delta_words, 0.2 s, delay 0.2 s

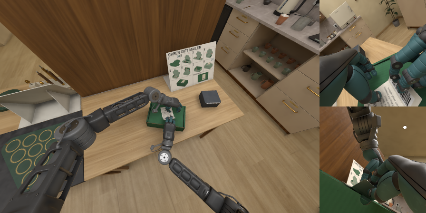R 60 624 272, 17 43 88, 11 -90 42, 0, tips 15 41 123, 23 49 124, 5 53 125, -10 43 56. L 92 626 331, 14 99 2, -99 14 -9, 37, tips 14 -20 124, 24 -72 125, 6 -72 125, -10 -40 66. Base. Head 0 60. Camera 1504, 0 87 50, 100 0 0

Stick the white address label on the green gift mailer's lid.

R near 1 tipaway 0t504526487i495483490m500489494r500500500 L right 1 up 17 tipaway 0 open 12t505509501i500500500m500500500r501500500 B500500500 E500500
